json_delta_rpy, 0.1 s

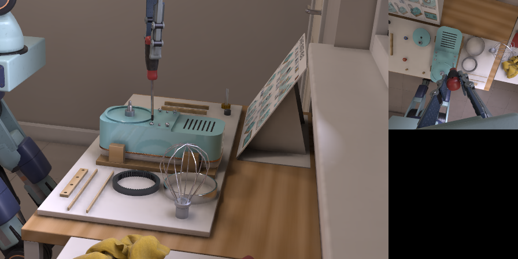R 455 -132 1030, -1 0 -100, 43 -90 0, 31. Base. Camera 685 -1514 1366, -8 93 -35, 99 11 6

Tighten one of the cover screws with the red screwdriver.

{"arm": {"position": {"x": 1.0, "y": -0.4, "z": -0.2}, "rotation": {"roll": 0.3, "pitch": 0.1, "yaw": 11.1}, "grip": 0.16}}
